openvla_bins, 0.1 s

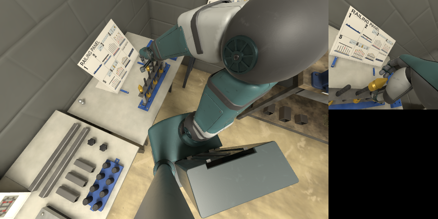R -90 -247 662, 1 26 97, -56 -80 22, 46, tips 15 16 124, 24 77 125, 7 77 125. Base. Camera 814, 0 -36 -93

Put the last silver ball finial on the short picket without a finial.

126 126 119 128 127 126 146 128 128 128 128 128 128 128 128 128 128 128 128
